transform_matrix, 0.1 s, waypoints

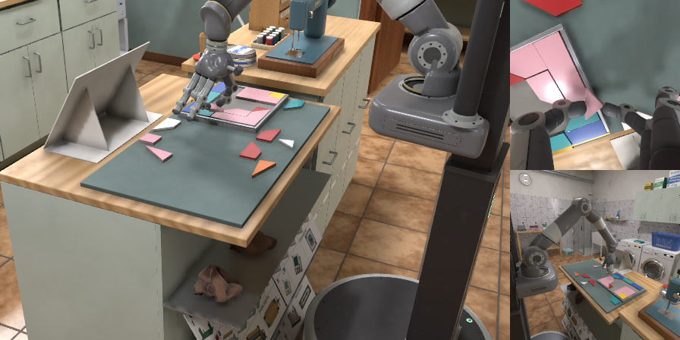R 646 94 70, 2 4 -100, 30 95 5, 24, tips 0 -26 158, 30 113 167, 0 22 160, -30 113 167. Base. Camera -215 1496 756, 40 -78 -48, -88 -48 5
matrix: -0.953 0.301 0.020 0.646 0.301 0.952 0.045 0.094 -0.005 0.048 -0.999 0.070; gripper: 0.024; thumb: 0.000 -0.026 0.158; index: 0.030 0.113 0.167; middle: 0.000 0.022 0.160; ring: -0.030 0.113 0.167
base: 0.000 0.000 0.000

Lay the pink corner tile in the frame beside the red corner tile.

matrix: -0.934 -0.357 -0.015 0.617 -0.358 0.933 0.040 0.023 -0.001 0.043 -0.999 0.070; gripper: 0.021; thumb: 0.000 -0.025 0.157; index: 0.030 0.118 0.162; middle: 0.000 0.020 0.159; ring: -0.030 0.118 0.162
